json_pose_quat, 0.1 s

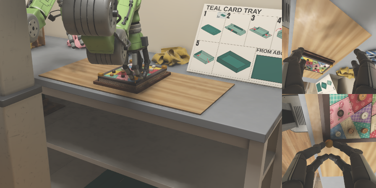R 413 -91 69, 0 -16 -99, 100 0 0, 18, tips 18 -16 146, 18 18 146, -18 5 147, -18 -8 147. L 503 250 135, 18 -30 -94, 87 50 0, 126, tips 18 74 146, 18 -74 147, -18 -74 147, -18 74 147. Base. Camera -603 -762 476, 78 51 -37, 55 -84 0
{"right": {"position": [0.413, -0.091, 0.069], "rotation": [0.055, 0.706, 0.704, -0.056], "gripper": 0.018, "thumb": [0.018, -0.016, 0.146], "index": [0.018, 0.018, 0.146], "middle": [-0.018, 0.005, 0.147], "ring": [-0.018, -0.008, 0.147]}, "left": {"position": [0.503, 0.250, 0.135], "rotation": [0.152, 0.492, 0.853, -0.085], "gripper": 0.126, "thumb": [0.018, 0.074, 0.146], "index": [0.018, -0.074, 0.147], "middle": [-0.018, -0.074, 0.147], "ring": [-0.018, 0.074, 0.147]}, "base": [0.000, 0.000, 0.000]}

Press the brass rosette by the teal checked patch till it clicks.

{"right": {"position": [0.414, -0.093, 0.067], "gripper": 0.003, "thumb": [0.018, -0.013, 0.146], "index": [0.018, 0.014, 0.145], "middle": [-0.018, 0.001, 0.145], "ring": [-0.018, -0.005, 0.145]}, "left": {"thumb": [0.018, 0.075, 0.147]}}
